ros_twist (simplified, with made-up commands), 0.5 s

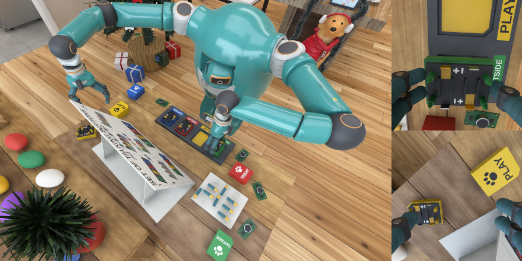R 546 -331 133, 1 1 -100, -81 59 0, 89, tips 0 -54 145, 12 53 147, -12 53 147. L 361 167 69, 1 -1 -100, -100 0 -1, 71, tips 0 46 146, 12 -42 147, -12 -42 147. Base. Camera 741 319 711, -48 -32 -82, -60 80 4

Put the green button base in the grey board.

right_twist: {linear: {x: 0.000, y: 0.000, z: 0.000}, angular: {x: 0.00, y: 0.00, z: 0.00}}
right_gripper: {position: 0.090}
right_thumb: {thumb_x: 0.000, thumb_y: 0.000, thumb_z: 0.000}
right_index: {index_x: 0.000, index_y: 0.000, index_z: 0.000}
right_middle: {middle_x: 0.000, middle_y: 0.000, middle_z: 0.000}
left_twist: {linear: {x: -0.014, y: 0.011, z: -0.027}, angular: {x: 0.00, y: 0.00, z: -0.02}}
left_gripper: {position: 0.056}
left_thumb: {thumb_x: 0.000, thumb_y: 0.000, thumb_z: 0.000}
left_index: {index_x: 0.000, index_y: 0.000, index_z: 0.000}
left_middle: {middle_x: 0.000, middle_y: 0.000, middle_z: 0.000}
cmd_vel: {linear: {x: 0.000, y: 0.000}, angular: {z: 0.000}}
